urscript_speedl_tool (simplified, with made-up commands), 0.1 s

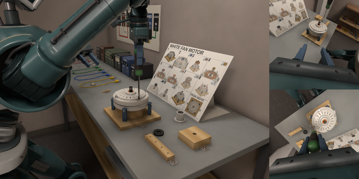R 14 172 739, 0 100 0, -20 0 98, 29. L -207 242 977, 65 55 -52, -62 -1 -78, 48. Base. Camera 436, 0 36 93, 100 0 0

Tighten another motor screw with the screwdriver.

right: speedl(in_tool([-0.001, 0.007, 0.000, 0.00, 0.00, 2.01]), a=5)
right: rq_move(252)
left: speedl(in_tool([0.000, 0.000, 0.000, 0.00, 0.00, 0.00]), a=5)
left: rq_move(143)
set_base([0.000, 0.000, 0.00])
